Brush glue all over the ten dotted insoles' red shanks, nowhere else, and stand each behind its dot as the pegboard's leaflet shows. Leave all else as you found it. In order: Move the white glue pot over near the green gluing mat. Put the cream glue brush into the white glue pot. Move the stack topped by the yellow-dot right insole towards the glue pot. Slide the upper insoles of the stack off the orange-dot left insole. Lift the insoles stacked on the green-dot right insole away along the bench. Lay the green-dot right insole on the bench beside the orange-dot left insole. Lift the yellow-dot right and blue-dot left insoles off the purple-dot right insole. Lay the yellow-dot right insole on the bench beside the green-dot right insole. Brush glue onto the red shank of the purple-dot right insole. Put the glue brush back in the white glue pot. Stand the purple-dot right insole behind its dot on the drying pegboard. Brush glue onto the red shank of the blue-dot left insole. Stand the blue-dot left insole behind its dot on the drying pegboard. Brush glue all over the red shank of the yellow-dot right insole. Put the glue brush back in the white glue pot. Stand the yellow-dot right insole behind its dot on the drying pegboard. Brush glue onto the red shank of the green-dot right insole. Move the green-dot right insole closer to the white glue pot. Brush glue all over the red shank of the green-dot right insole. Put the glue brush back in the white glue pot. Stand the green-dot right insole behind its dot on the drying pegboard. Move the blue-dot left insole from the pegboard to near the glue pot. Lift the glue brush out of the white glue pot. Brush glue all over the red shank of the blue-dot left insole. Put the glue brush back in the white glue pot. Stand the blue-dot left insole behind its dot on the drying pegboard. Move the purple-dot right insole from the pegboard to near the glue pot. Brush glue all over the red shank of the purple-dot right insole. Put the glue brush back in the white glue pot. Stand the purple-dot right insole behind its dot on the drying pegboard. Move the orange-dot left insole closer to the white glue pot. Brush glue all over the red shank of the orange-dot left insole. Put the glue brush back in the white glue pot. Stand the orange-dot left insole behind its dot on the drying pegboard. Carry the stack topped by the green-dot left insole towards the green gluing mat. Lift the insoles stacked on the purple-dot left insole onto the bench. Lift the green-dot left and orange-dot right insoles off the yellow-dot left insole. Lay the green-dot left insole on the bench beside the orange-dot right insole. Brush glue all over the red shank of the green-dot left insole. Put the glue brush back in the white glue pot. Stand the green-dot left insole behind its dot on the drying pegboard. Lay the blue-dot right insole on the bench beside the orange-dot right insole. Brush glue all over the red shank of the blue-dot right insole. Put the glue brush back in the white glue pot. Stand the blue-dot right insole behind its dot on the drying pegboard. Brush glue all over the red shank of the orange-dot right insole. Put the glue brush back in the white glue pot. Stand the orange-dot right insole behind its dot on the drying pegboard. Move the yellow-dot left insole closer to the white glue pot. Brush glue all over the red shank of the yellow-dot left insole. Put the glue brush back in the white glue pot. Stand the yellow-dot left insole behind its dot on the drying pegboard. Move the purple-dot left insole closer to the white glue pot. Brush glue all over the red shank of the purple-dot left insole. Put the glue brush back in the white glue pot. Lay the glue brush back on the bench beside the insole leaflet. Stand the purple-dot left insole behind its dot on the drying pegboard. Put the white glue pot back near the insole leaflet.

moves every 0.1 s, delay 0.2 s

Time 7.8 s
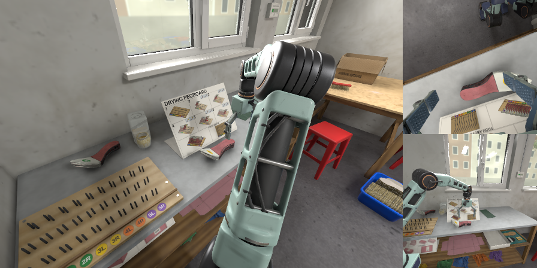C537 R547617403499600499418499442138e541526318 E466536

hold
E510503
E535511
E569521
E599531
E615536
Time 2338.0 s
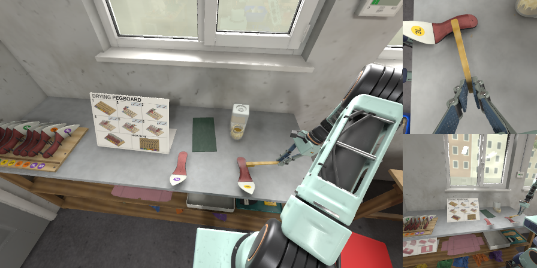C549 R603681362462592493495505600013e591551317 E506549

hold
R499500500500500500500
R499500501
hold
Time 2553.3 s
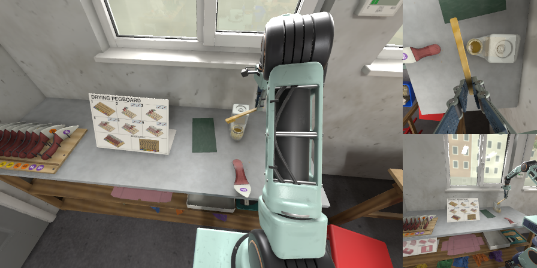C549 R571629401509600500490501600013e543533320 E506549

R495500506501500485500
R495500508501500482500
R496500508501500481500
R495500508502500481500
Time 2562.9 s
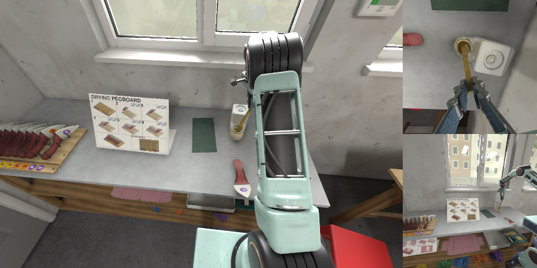C549 R567639414521597507470500595013e539541327 E506549

R500498500
R499498500
R499498500
R499498500
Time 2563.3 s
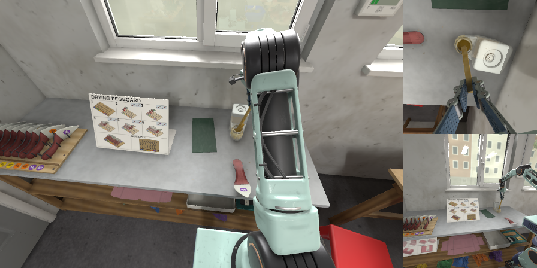C549 R567637414524597507470501595013e537540326 E506549

R498498499501500499500
R498498499
R499498500
R499498500
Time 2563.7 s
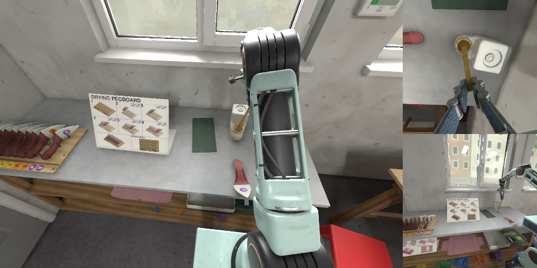C549 R566636414524597507470500595013e536540326 E506549

R499498500
R499498500500500499500
R499498500
R499498500500500499500
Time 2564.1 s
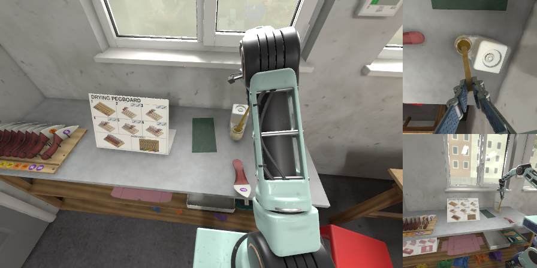C549 R566635413525596508470500595013e536539325 E506549

R499497499
hold
R500498500500500499500
R500498500
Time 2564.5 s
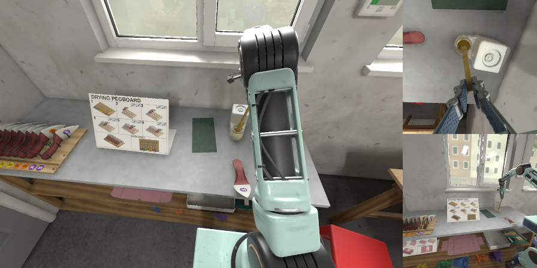C549 R565634413526596508470500595013e535539325 E506549

R499498500
R499497500
R499497500501500499500
R499498499
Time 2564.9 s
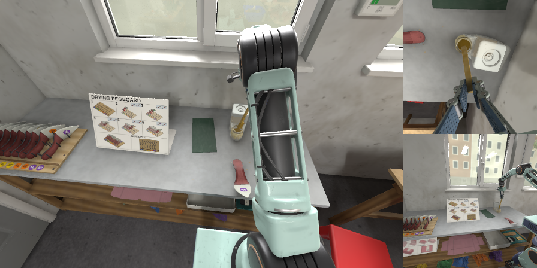C549 R565633413527596508470501595013e534539325 E506549

R498498499
R499498500
R499498500500500499500
R499498500
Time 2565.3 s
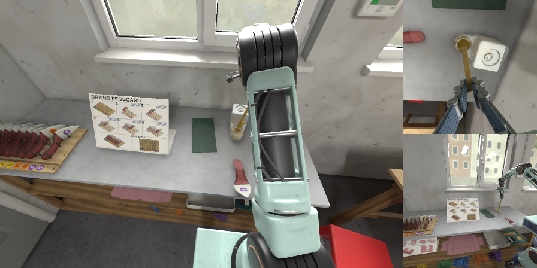C549 R564632413528596509470500595013e534538324 E506549

R499498500
R499498500
R499498499
R499498499500500499500
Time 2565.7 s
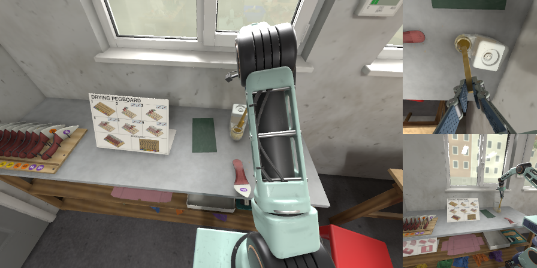C549 R564631413529595509470500595013e533537323 E506549

R499498500
R499497500
R500493498
R502491494500500503500
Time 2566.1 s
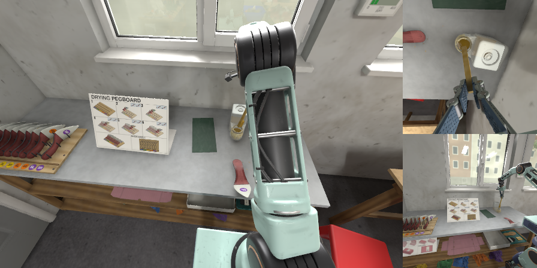C549 R564630413530595509470500595013e532537323 E506549

R506498485500501509500
R510508476499503515500
R513513473498503518500
R512516472498502519500
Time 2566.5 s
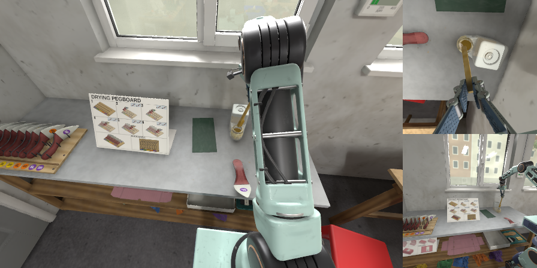C549 R565628410524597509471499596013e536533320 E506549

R511518472498502518500
R512519472498503518500
R512521472497503518500
R512522472497502519500
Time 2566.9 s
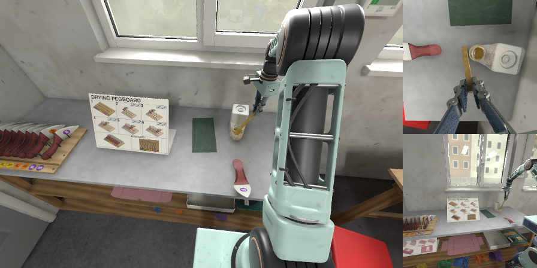C549 R570635397498600506476494597013e549529316 E506549

R512523472497502519500
R512524472497502518500
R512526471497502518500
R512527472497502517500
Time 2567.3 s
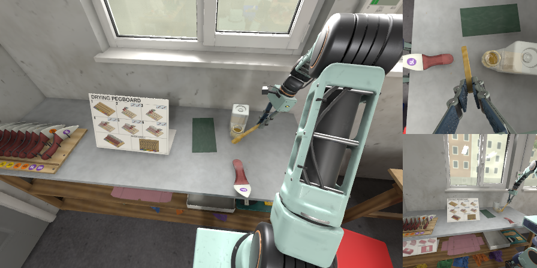C549 R575644385471596502481492598013e565531315 E506549

R512529472496502517500
R512530472496502518500
R512531472496502518500
R513532472496502517500
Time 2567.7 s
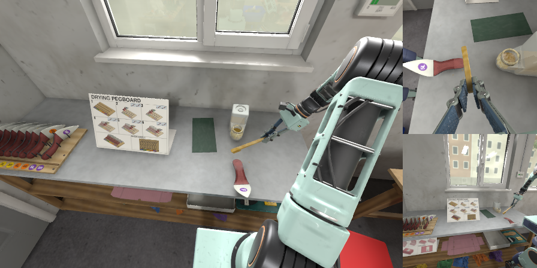C549 R581656373447585498486494599013e581541317 E506549

R512534472495502517500
R512534473495501517500
R509528479497501513500
R505519486498501508500
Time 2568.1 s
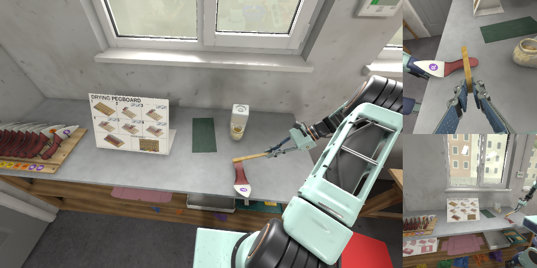C549 R586670361426567495491497600013e598560317 E506549

R502509493
hold
hold
R500500500
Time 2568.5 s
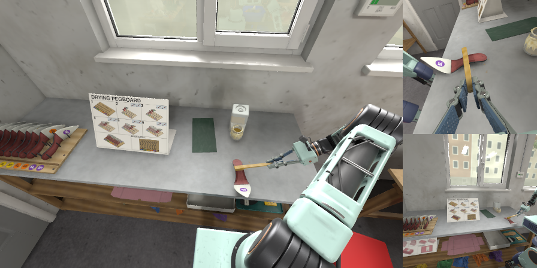C549 R589679354417555493492500600013e606575316 E506549

hold
hold
R500500500500500501500
hold
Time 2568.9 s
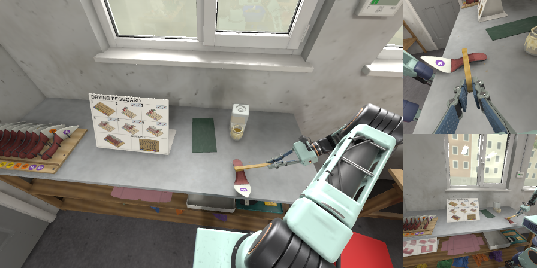C549 R589679354417556493492500600013e606575316 E506549

hold
hold
hold
hold
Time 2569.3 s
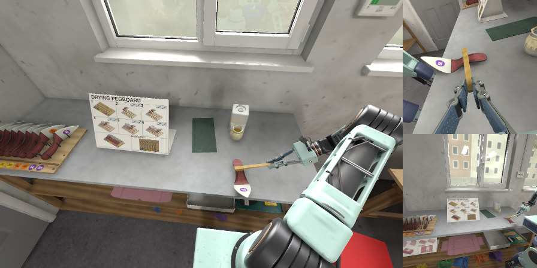C549 R589679354417555493492500600013e606575316 E506549

R505502493502500500500
R511503485505500500500
R519505476509501501500
R523507471511501501500
